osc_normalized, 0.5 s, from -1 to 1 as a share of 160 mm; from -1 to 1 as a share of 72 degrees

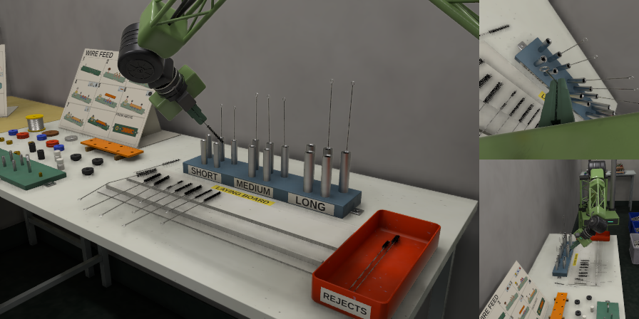R 966 -256 936, -12 -69 -72, -52 -57 63, 0. Base. Camera 401 610 1206, 45 -83 -33, -88 -47 -1

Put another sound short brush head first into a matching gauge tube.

[0.239, -0.464, 0.141, -0.081, -0.471, -0.483, 1.00, 0.000, 0.000, 0.000]
